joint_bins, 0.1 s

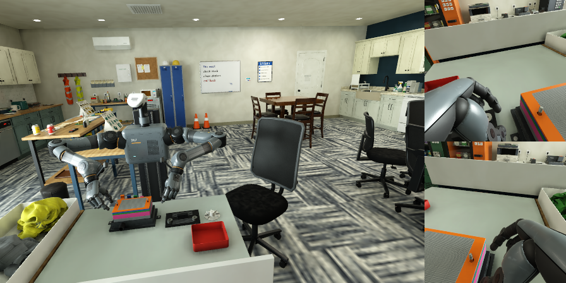R joints 50 84 -61 130 53 -42 93, 560 -142 907, 1 53 -85, 99 -13 -7, 29, tips 17 15 124, 26 77 125, 6 44 75, -13 40 67. L joints 48 79 -56 129 52 -49 89, 563 130 908, 0 -48 -88, -99 -10 5, 10, tips 18 -30 122, 26 -69 124, 6 -44 73, -13 -40 65. Torso joints 561. Base. Camera 1587 236 1491, -95 14 -28, 15 99 -4

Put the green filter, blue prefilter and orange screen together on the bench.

128 128 128 128 128 128 128 53 129 138 127 127 118 127 128 128 127 128 128 127 128 122 127 128 123 125 132 45 127 141 130 129 114 131 128 128 130 128 128 130 128 128 128 128
